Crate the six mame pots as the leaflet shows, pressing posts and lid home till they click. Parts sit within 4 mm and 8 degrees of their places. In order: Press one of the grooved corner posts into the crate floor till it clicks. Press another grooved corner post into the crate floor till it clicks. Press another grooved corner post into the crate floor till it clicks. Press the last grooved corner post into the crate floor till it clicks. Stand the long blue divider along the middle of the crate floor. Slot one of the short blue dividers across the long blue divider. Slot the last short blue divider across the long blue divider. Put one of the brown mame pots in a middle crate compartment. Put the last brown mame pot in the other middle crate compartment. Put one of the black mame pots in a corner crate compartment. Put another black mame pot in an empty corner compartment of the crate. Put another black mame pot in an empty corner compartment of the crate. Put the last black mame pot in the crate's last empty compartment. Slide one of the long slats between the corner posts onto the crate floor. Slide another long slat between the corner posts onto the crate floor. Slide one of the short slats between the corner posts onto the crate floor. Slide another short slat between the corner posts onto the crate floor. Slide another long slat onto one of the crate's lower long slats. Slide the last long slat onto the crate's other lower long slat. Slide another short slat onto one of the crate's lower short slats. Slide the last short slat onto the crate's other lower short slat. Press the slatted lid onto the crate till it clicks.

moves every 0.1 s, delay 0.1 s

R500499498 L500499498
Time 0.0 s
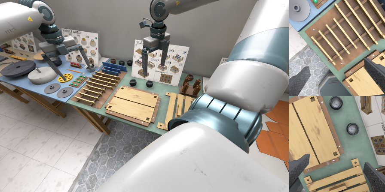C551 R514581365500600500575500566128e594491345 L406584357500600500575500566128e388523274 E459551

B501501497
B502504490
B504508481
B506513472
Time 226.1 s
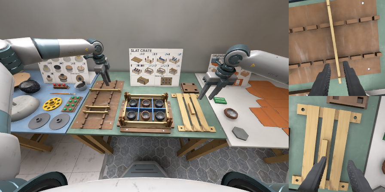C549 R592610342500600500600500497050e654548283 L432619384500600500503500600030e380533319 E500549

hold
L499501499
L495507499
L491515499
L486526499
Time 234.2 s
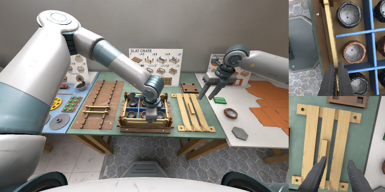C549 R592611342500600500600500497050e653548284 L507625311500600500503500600007e434522335 E500549

L499500499500500500506
hold
hold
L499495499
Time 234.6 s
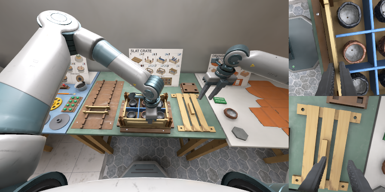C549 R592611342500600500600500497050e653548284 L507625311500600500503500600013e434522335 E500549

L499486499
L498473499500500499500
L496458500
L490446501
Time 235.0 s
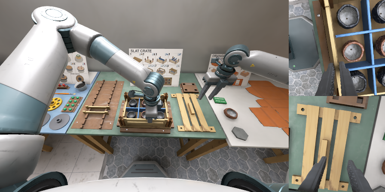C549 R592611342500600500600500497050e653548284 L507620311501600500503500600013e433520334 E500549

L480441504e467463483
L466445506500500500517e454466480
L453456510
L442469513
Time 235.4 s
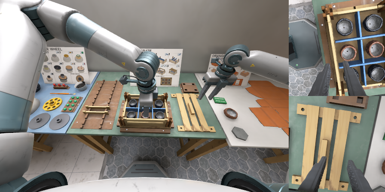C549 R592611342500600500600500497050e653548284 L500602313501600500503500600030e423508329 E500549

L435483514
L432492515e429507475
L431497515e431512472
L431499516e432513468
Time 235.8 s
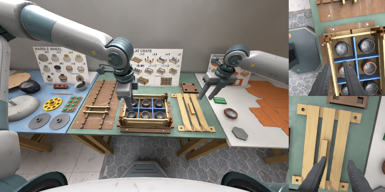C549 R592611342500600500600500497050e654548284 L480597318502600500503500600030e400507322 E500549

L431500515500500501500e434516465
L430501515e437518462
L430503515e441520460
L430506516e445522459
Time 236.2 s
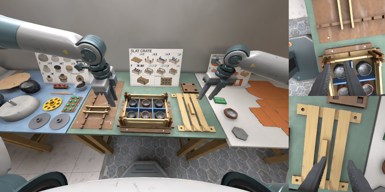C549 R592611342500600500600500497050e654548284 L458597323502600500503500600030e377511310 E500549

L431510516e450524459
L433515515
L436523514
L442532513
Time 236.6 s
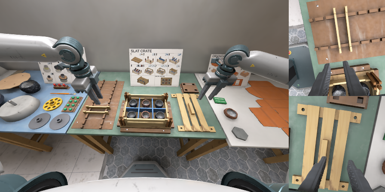C549 R592611342500600500600500497050e654548284 L436601329502600500503500600030e360519296 E500549

L452540510
L465543507e486525487
L479538504e495517496
L490529502e500511502
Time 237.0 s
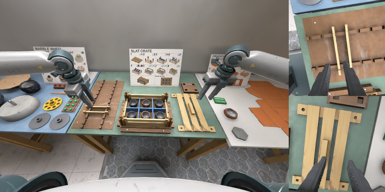C549 R592611342500600500600500497050e654548284 L421613332501600499503501600030e351530287 E500549

L496516500e502506503
Le501503502
hold
L500500499
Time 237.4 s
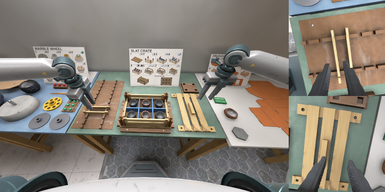C549 R592611342500600500600500497050e654548284 L419619333501600500503500600030e350532287 E500549

hold
hold
hold
L503507499
L505515498
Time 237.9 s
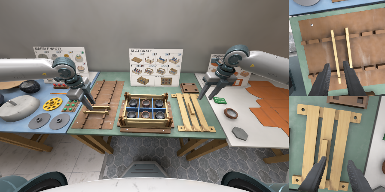C549 R592611342500600500600500497050e654548284 L419619333501600500503500600030e350532287 E500549

L508528498500500501500
L509536498
L508541498
L506540499
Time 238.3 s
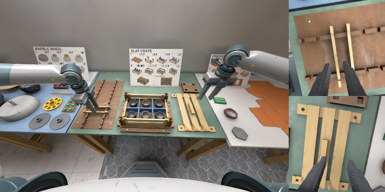C549 R592611342500600500600500497050e654548284 L422628332500600500502500600030e352535290 E500549

L503533499
L501524499
L500514499
hold
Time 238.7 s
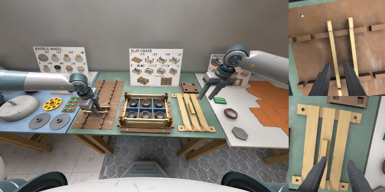C549 R592611342500600500600500497050e654548284 L423639332500600500503500600030e353541294 E500549

hold
hold
L500499499500500500470
hold
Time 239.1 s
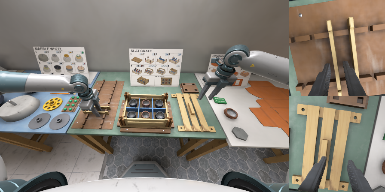C549 R592611342500600500600500497050e654548284 L423640332500600500502500600030e353542294 E500549

hold
hold
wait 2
L500488499e502492501
L500476499e499486497
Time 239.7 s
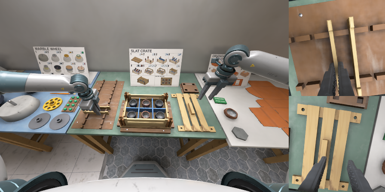C549 R592611342500600500600500497050e654548284 L423640332500600500503500600007e354542294 E500549

L502459499500501500500e500478496
L505446499500502500500
L512437499500505500500
L518435498500508500500
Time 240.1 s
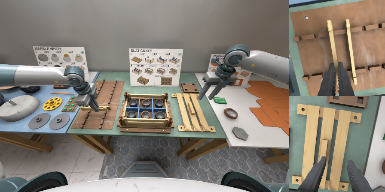C549 R592610342500600500600500497050e654548284 L424627332500600500504500600007e353536292 E500549

L528437498500512500500e518466513
L537442498500515500500e525464520
L546449497499518500500
L553456497499521500500
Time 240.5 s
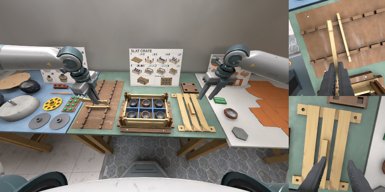C549 R592611342500600500600500497050e654548284 L433607332500600500517500599007e357525295 E500549

L557465496500523500500
L559472496500524500500e547476536
L560479496500524500500e549479535
L560484497500524499500e551484534
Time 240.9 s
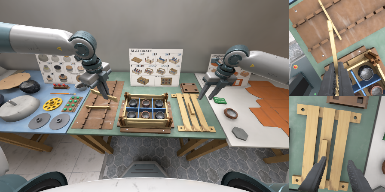C549 R592611342500600500600500497050e654548284 L452596332499600500542500591007e370516305 E500549

L560489497500524499500e552489533
L560492497500524499500e553493532
L560495496500524499500e555496530
L560497496500524499500e556498528
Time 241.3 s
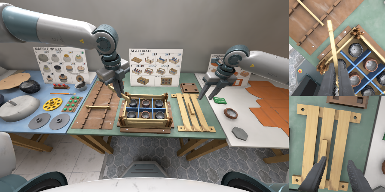C549 R592611342500600500600500497050e654548284 L471592331499600500565501576007e387511316 E500549

L560499496500524499500
L560499496500524499500
L560500496500524499500
L559499497501524499500e558505518
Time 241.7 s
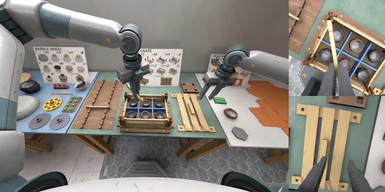C549 R592611342500600500600500497050e654548284 L491592330500600499583501556007e405510325 E500549

L559500497501524499500e559505515
L559501497501524499500e559506512
L560504496500524499500e560510511
L560508496500524499500e560514509
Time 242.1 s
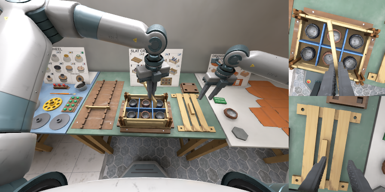C549 R592611342500600500600500497050e653548284 L511592330500600500595500531007e424511331 E500549

L558517497500524499500e559520508
L555528497501522499500
L543539497501518499500
L530546497501512499500
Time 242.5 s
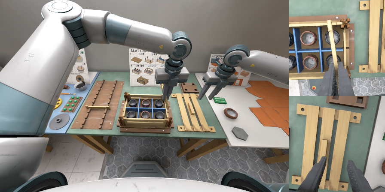C549 R592611342500600500600500497050e653548284 L529598329500600499600501506007e443516333 E500549

L516542499501507499500
L506533499
L501520499
hold
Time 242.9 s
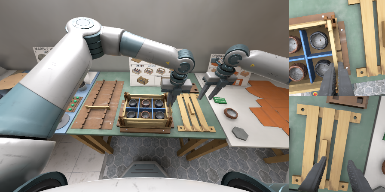C549 R592611342500600500600500497050e653548284 L535611329500600500600500497007e452526335 E500549

L499503499
hold
hold
hold
hold
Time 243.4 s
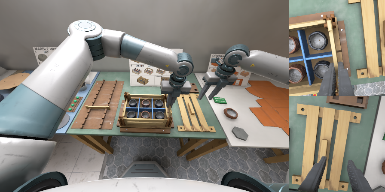C549 R592611342500600500600500497050e653548284 L535613329500600500600500497007e452527336 E500549

hold
L498499499
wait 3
L499500498503500500500
L498502498505500500500
L498505497506500500500
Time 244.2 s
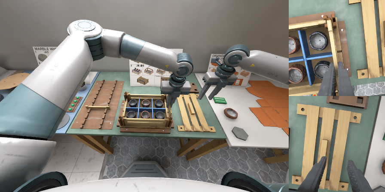C549 R592611342500600500600500497050e653548284 L535613329500600501600500497007e452527336 E500549

L498506498505500500500
L499506497
L499504497
L499503497498500500500
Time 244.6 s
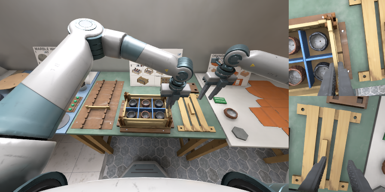C549 R592611342500600500600500497050e653548284 L535615328500600506600500497007e453526335 E500549

L498502498496500500500
L499502499494500500500
L499504499495500500500
L499507500
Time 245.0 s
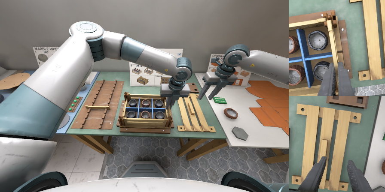C549 R592611342500600500600500497050e653548284 L535616328500600502600500497007e453528336 E500549

L499511500
L499515500
L499518500e504509501
L499517499e504510501
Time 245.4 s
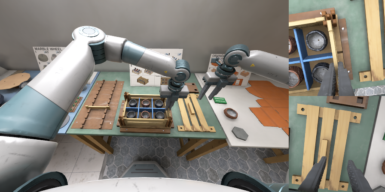C549 R592610342500600500600500497050e653548284 L535620328500600500600500497007e453531336 E500549

L499514499e502509501
L499509499e501508501
L499506499e500507501
Le502503500
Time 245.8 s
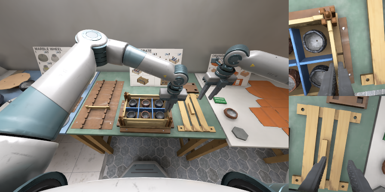C549 R592611342500600500600500497050e653548284 L535625328500600500600500497007e453534337 E500549

hold
hold
hold
hold
L499499499
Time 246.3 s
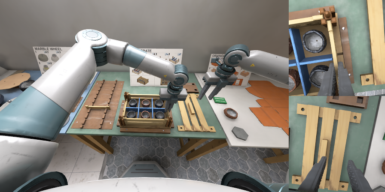C549 R592610342500600500600500497050e653548284 L535625329500600500600500497007e454534337 E500549

hold
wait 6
L499499499500500500510
L499499499500500500506
hold
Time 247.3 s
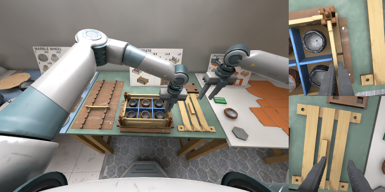C549 R592610342500600500600500497050e653548284 L535625328500600500600500497017e454534337 E500549

hold
L499497499
L499489499
L498477499
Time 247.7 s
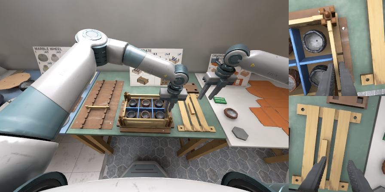C549 R592610342500600500600500497050e653548284 L535624328500600500600500497013e454534336 E500549

L496461499500499499500
L491449500500497499500
L478446502500492500500
L464452504500487500517
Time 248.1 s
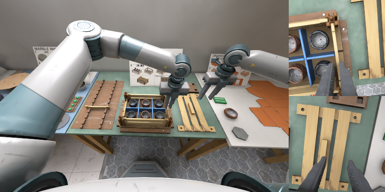C549 R592610342500600500600500497050e653548284 L533612329500600500600500499013e451528336 E500549

L451468505500482500500e451477496
L443483506500478500500e445485496
L439493506499476500500e443489494
L438498506499476500500
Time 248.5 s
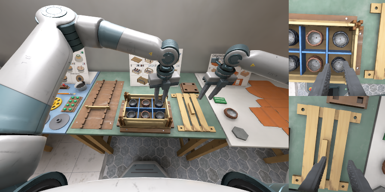C549 R592610342500600500600500497050e653548284 L518602331501600501598499519030e437519334 E500549

L438499506499476500500
L438499507500476501500
L437499507500476501500
L437499507500476501500e443500483
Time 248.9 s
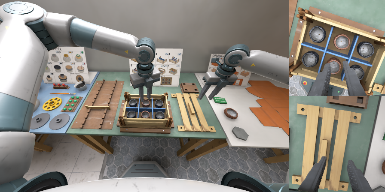C549 R592610342500600500600500497050e653548284 L499602333501600500589499545030e417517331 E500549

L437499506499476500500e442499479
L437500506499476500500
L437499506500476500500
L437500507500476501500
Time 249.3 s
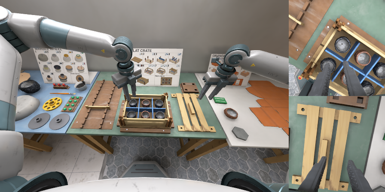C549 R592610342500600500600500497050e654548284 L478602336501600500574499568030e398516325 E500549

L438499507500476501500
L438499507500476501500e451504469
L437499507500476501500e452504466
L437500507500476500500e455506465
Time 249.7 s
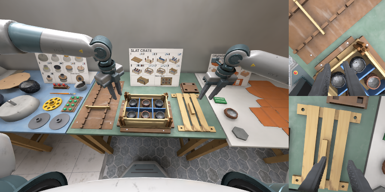C549 R592610342500600500600500497050e654548283 L458602338501600500553500585030e380518315 E500549

L437502506500476500500e456510464
L438505506500476500500e460512465
L438511507500476501500e463514466
L440519507500477501500
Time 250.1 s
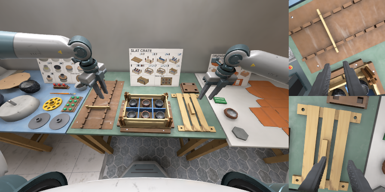C549 R592610342500600500600500497050e654548284 L438603341501600500528500596030e365521303 E500549

L448529505500480501500
L458536504500484501500
L473535502500490501500
L486529501500494500500
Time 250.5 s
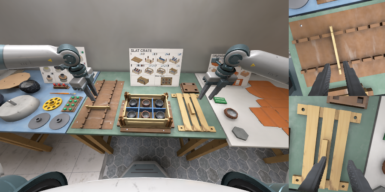C549 R592610342500600500600500497050e654548284 L422612343500600500506500600030e355527293 E500549

L494518499
L498508499501499500500
hold
L500500499
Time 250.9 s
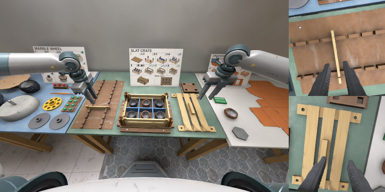C549 R592610342500600500600500497050e654548284 L420618343500600500503500600030e353531292 E500549

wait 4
L501499499
hold
hold
hold
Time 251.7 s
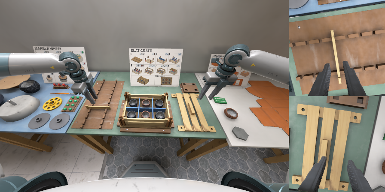C549 R592610342500600500600500497050e654548284 L420618343500600500503500600030e354532292 E500549

L501501499
L503507498
L505516498
L507528498499500500500e508509513
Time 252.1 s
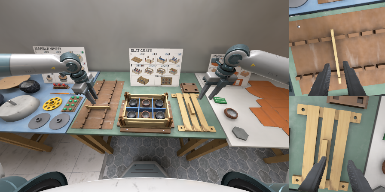C549 R592610342500600500600500497050e654548284 L420620343500600500503500600030e354532293 E500549

L508537498e509512515
L507541498
L505540498
L503533498
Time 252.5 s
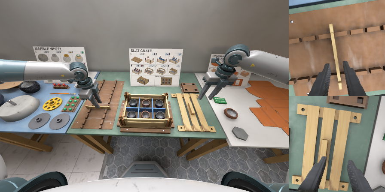C549 R592610342500600500600500497050e654548284 L423632343500600499503501600030e356536297 E500549

L501524499
L500514499
hold
L500502499
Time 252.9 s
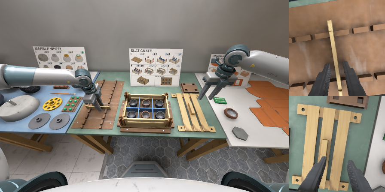C549 R592610342500600500600500497050e654548284 L423640342500600499503501600030e357540299 E500549

hold
hold
L500499499500500500470
hold
hold
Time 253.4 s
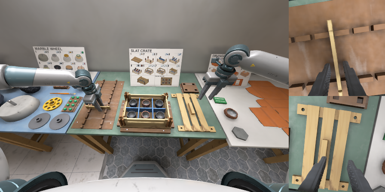C549 R592610342500600500600500497050e654548284 L423640343500600499503501600028e357541299 E500549

hold
hold
hold
R490502498 L500488499
R481505497 L500476499
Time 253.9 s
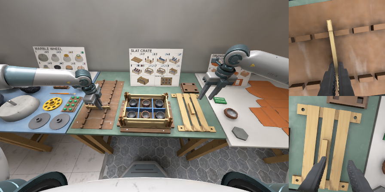C549 R592610342500600500600500497050e654548284 L423640342500600499503501600007e357541299 E500549

R471513496 L501459499500501500500
R468519495 L502446498500503500500e498473493
R474523496500500501500 L506437497500507500500e502468495
R484521497 L511434496500511500500
